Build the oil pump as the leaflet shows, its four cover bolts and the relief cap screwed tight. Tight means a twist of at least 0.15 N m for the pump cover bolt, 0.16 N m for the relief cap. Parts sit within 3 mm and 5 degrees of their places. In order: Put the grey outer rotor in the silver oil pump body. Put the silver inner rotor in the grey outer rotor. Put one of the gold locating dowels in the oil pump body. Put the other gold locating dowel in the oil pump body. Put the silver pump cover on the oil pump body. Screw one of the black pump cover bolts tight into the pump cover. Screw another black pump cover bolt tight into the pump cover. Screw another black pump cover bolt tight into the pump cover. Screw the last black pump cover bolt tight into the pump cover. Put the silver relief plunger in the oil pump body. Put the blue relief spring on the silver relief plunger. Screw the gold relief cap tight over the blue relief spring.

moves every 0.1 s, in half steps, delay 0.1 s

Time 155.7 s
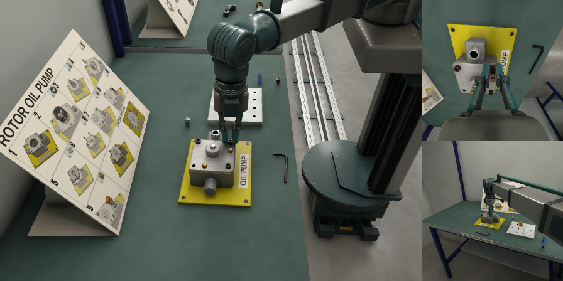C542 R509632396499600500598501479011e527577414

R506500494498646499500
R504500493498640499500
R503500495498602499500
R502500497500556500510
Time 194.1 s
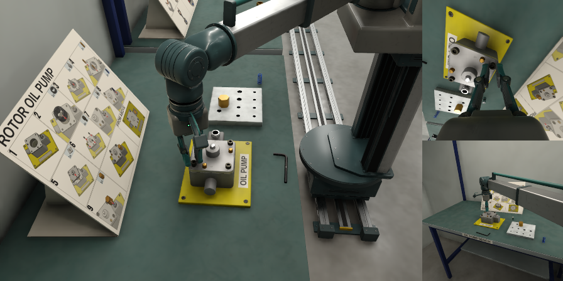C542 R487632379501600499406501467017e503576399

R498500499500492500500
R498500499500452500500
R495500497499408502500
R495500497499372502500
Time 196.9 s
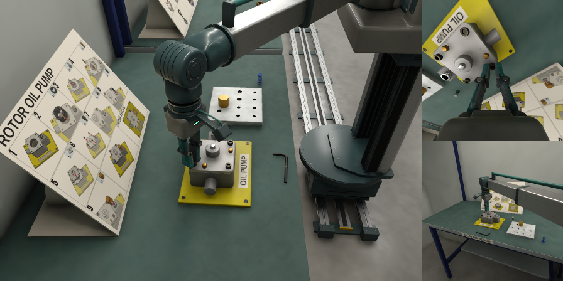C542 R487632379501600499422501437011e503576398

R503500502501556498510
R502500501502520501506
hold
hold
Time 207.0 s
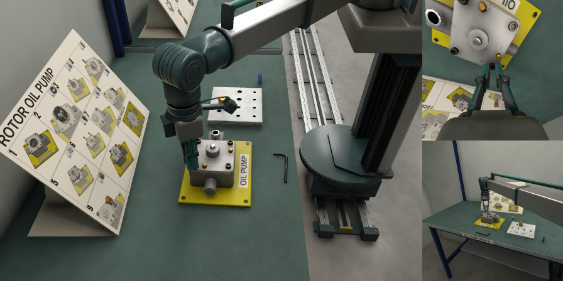C542 R486632378501600500516499401011e502577397

R502500508503648499500
R502500508503648499500
R505500508503648499500
R506500506501646498500
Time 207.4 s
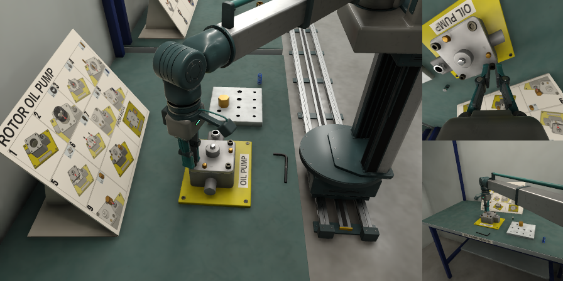C542 R487632379501600499437500423011e502577398

R504500505501622498500
R503500502501578498500
hold
hold
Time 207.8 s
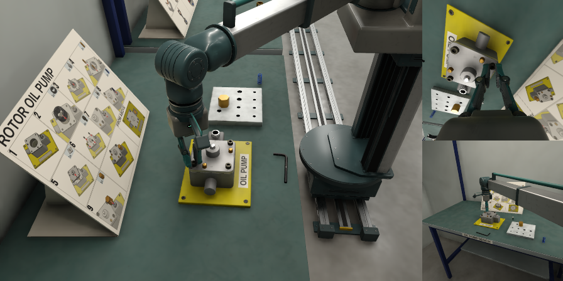C542 R487632379501600499406501466011e503577398

hold
hold
R499500502500500500510
R499500502500500500506
hold
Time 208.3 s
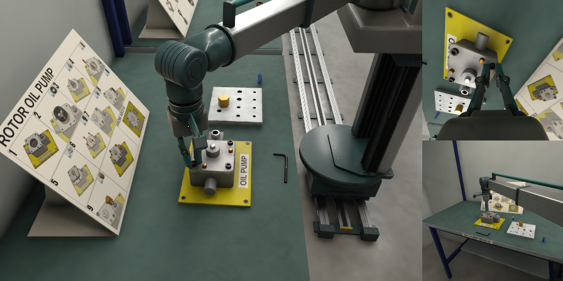C542 R487632379502600499406501467011e503577398

hold
R500500500500492500500
R499500497500452500500
R498500496500408500500
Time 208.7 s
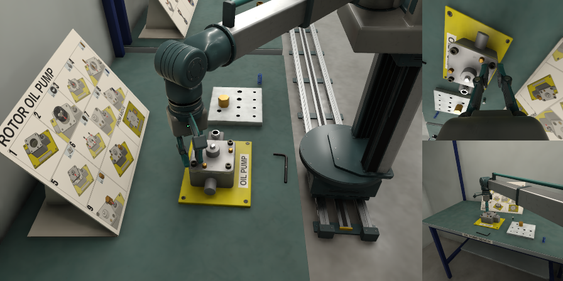C542 R487632379502600499408501461017e503577399

R496500495499372502500
R494500494499358502500
R497500493497354501500
R497500493497354501500
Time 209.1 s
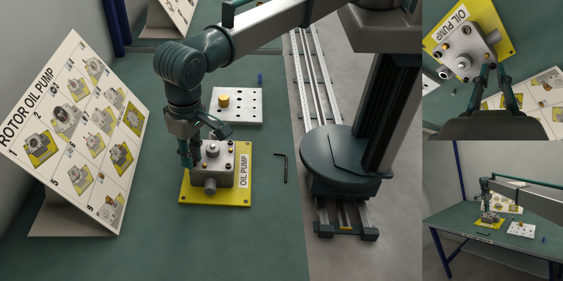C542 R486632378501600500459500409017e502577397

R500500493497354501500
R500500493497354501500
R503500492497352501500
R504500493499360502500
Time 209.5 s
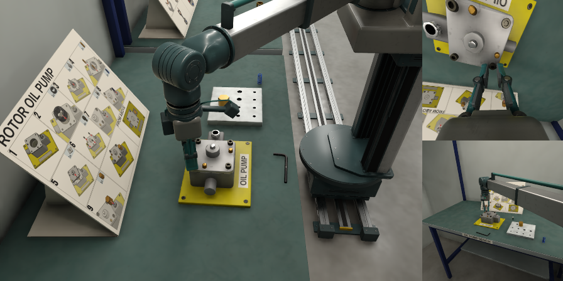C542 R486632377502600499540499408017e502577396

R503500495499398502500
R501500498500444500483
R500500500500480500500
hold
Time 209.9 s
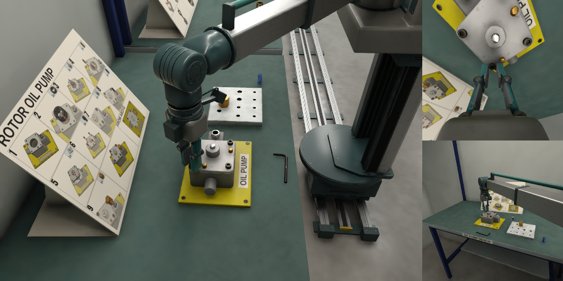C542 R487632377502600500576499435011e502577396

hold
R500500500500508500500
R499500502500548500500
R497500505501592498500
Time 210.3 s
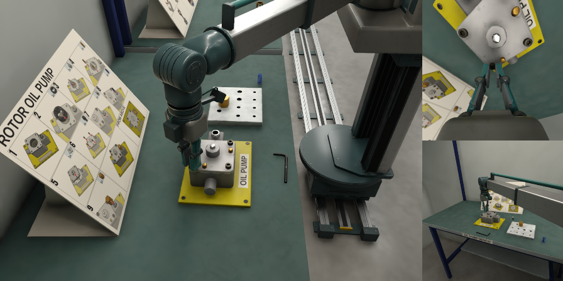C542 R487632377501600500572499431011e502577396

R496500507501628498500
R497500508503642499500
R499500509503646499500
R500500507503646499500
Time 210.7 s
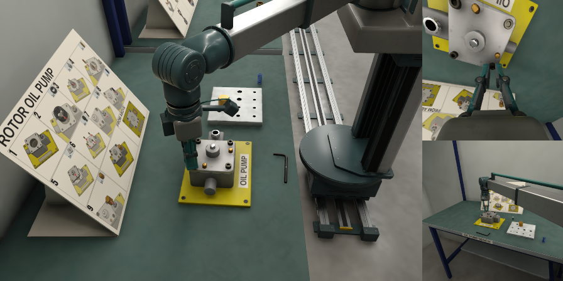C542 R486632378501600499505499400011e502577397

R502500508503646499500
R503500507503646499500
R506500506503648499500
R506500506503640499500
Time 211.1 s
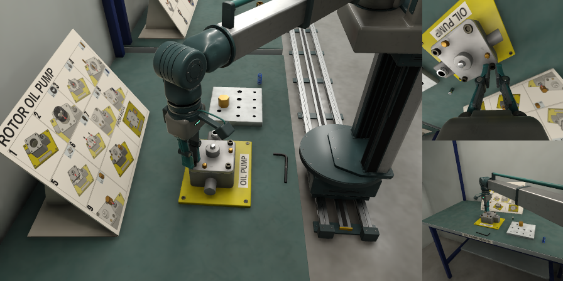C542 R487632379501600499429500429011e503577398

R504500505501602498500
R503500502501556498510
R502500501501520498506
hold
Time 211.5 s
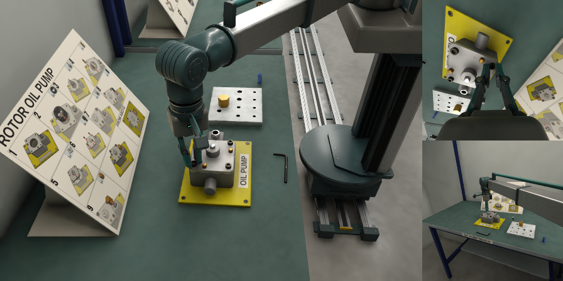C542 R487632379501600499406501467017e503577398

hold
R498500499500492500500
R497500498500452500500
R495500497497408501500
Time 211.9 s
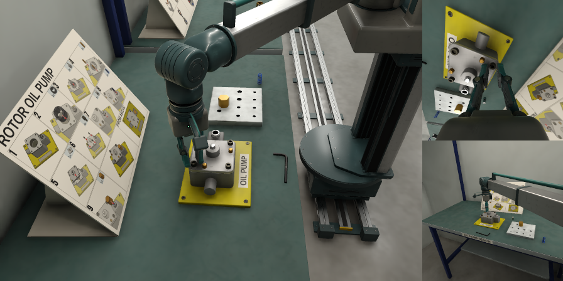C542 R487632379501600500408501461017e503577398

R495500497497372501500
R496500495497358501500
R497500493499354502500
R497500493499354502500
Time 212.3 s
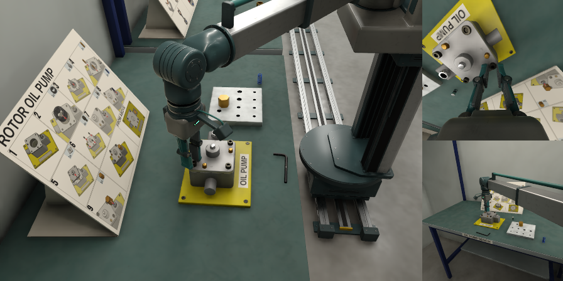C542 R486632379501600499459500409017e502577398

R500502493497354501500
R500500493497354501500
R503500492497352501500
R503500492499360502500
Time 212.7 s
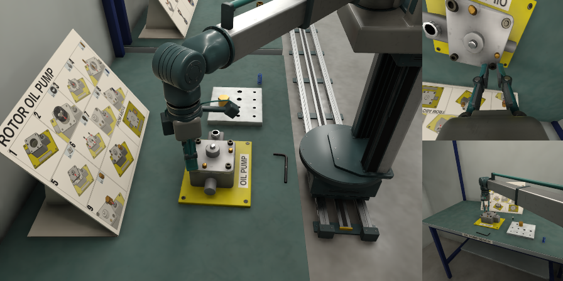C542 R486632377502600499540499408017e502577397

R503500495499398502500
R501500498500444500483
hold
hold
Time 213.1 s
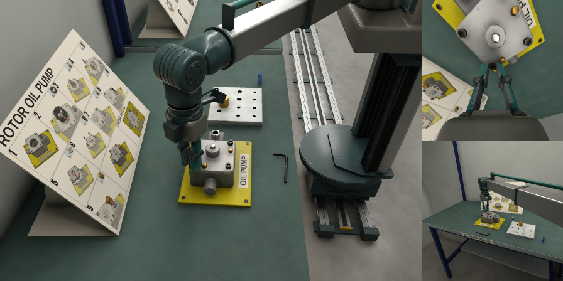C542 R487632377502600500576499435011e502577396

hold
hold
hold
R500500500500508500500
R499500502500548500500
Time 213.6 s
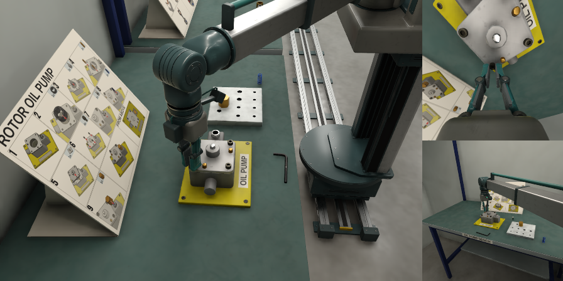C542 R487632377502600500576498435011e502577396

R497500505500592500500
R497500508503628499500
R497500508503642499500
R499500509503646499500
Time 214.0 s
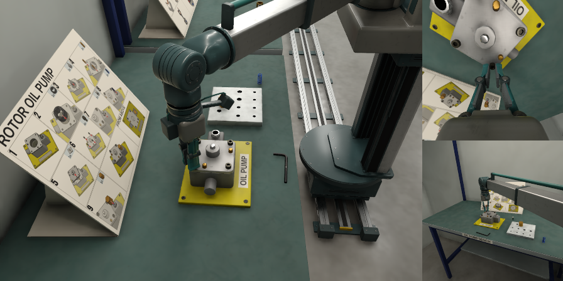C542 R486632377501600499535499406011e502577397

R500500507503646499500
R502500508503646499500
R503500507503646499500
R506500506501648498500
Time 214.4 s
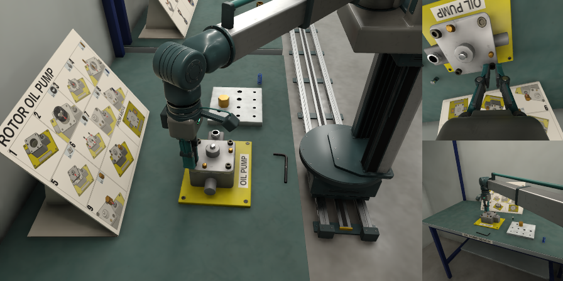C542 R486632378501600499455500411011e502577398

R506500506501640498500
R505500503501600498500
R503500502501556498510
R502500501501520498506
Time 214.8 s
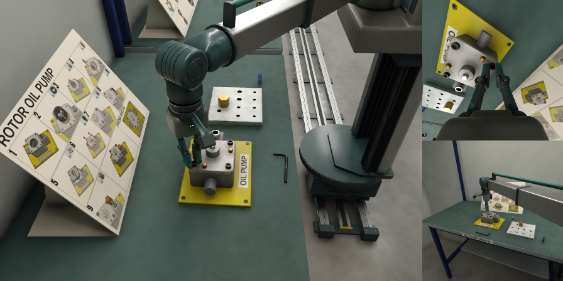C542 R487632379501600499407501463011e503577399

hold
hold
R498500499500492500500
R497500498500452500500
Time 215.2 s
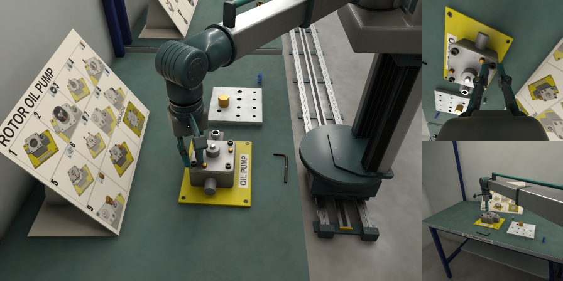C542 R487632379502600499406501467017e503577398

R495500497499408502500
R495500497499372502500
R496500495497358501500
R497500493497354501500
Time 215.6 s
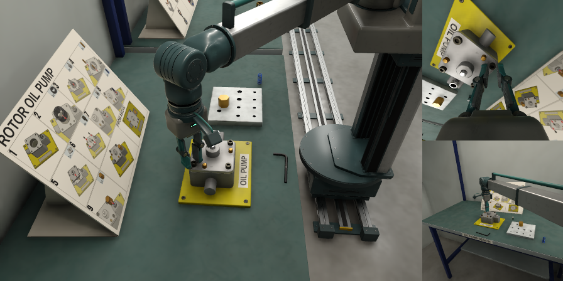C542 R487632379501600500433500426017e502577398

R497500493497354501500
R500500493497354501500
R500500493499352502500
R503500492499352502500
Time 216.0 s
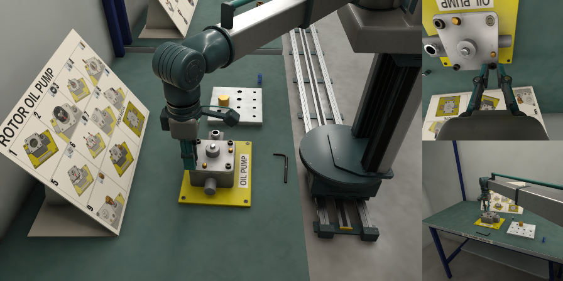C542 R486632378502600499510499400017e502577397

R504500493499360502500
R503500495499400502500
R501500498500444500500
hold
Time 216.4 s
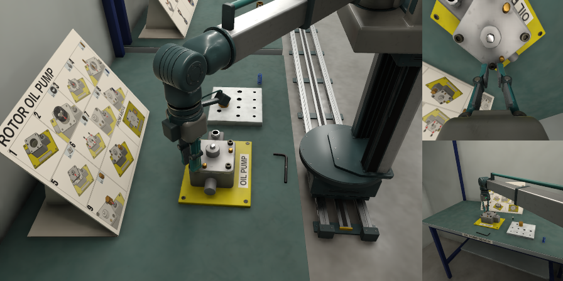C542 R487632377501600500573499432017e503577396

hold
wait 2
R500500500500502500483
hold
hold
